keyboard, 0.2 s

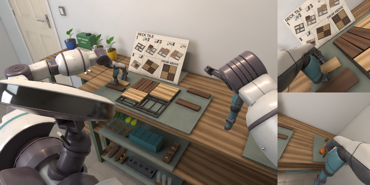R 326 476 503, 0 100 0, 86 0 51, 119, tips 21 -14 152, 30 130 154, 6 130 155. L -168 720 1184, 0 100 1, -63 1 -77, 41, tips 21 -25 153, 30 -86 154, 6 -87 154. Base. Camera 753, -3 57 82, 100 6 0

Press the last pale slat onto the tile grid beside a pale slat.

L> r5 x16 thumb 0 -2 -1
